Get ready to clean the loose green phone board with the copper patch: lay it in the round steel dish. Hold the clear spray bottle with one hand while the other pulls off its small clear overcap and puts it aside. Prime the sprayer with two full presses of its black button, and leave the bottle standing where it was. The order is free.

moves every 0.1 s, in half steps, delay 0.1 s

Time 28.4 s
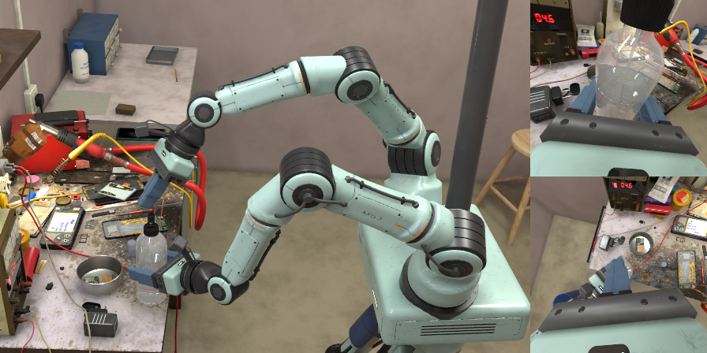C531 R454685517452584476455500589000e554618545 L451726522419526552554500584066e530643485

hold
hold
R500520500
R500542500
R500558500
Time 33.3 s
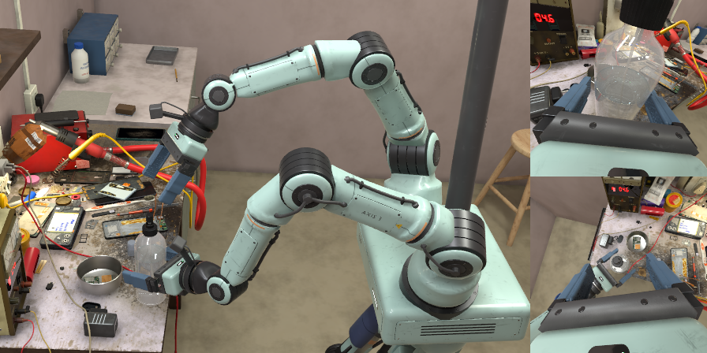C531 R462675524450583475455500589094e564607553 L450726522419526552554500584094e530643485

R547470545 L543492471
R529482527 L572486454
L592480442
L602466435
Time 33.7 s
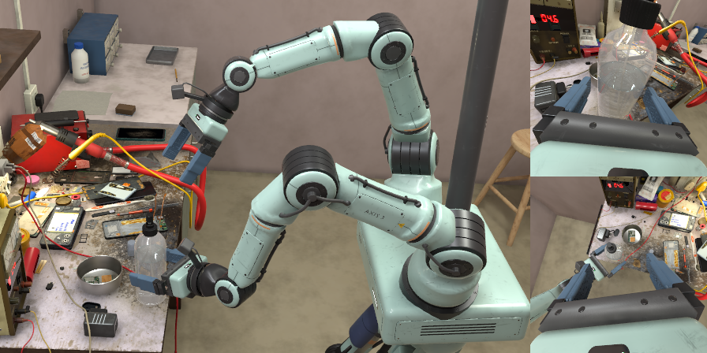C531 R469670531450583475455500589094e570603558 L458725518419527552554500584094e532638481

R500500502 L600452437
L585448447
L568454459
L544468475
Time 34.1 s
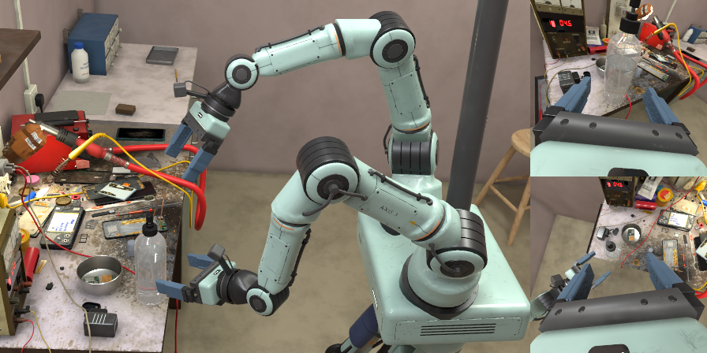C531 R469669532451583475455500589094e570603558 L473718508418527551553500585094e540629474

hold
hold
hold
hold
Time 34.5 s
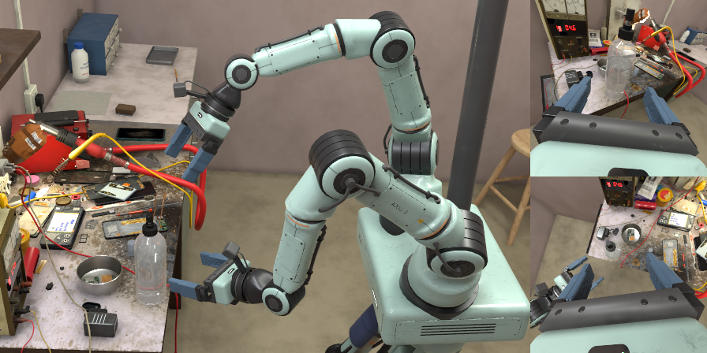C531 R469670532451583475455500589094e570603558 L477715506419526552554500584094e542626472

hold
hold
hold
hold
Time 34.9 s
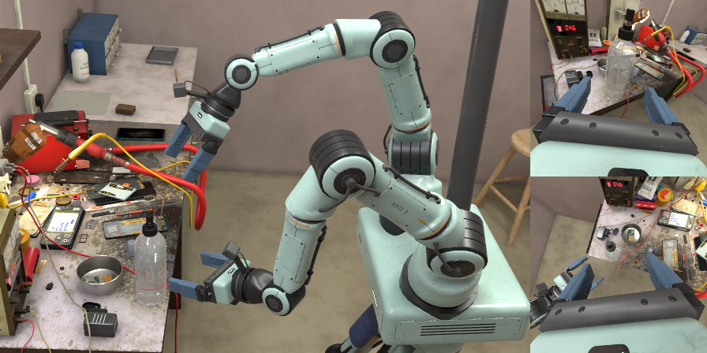C531 R469670532451583475455500589094e570603558 L477715505419526552554500584094e542626472

hold
hold
hold
hold
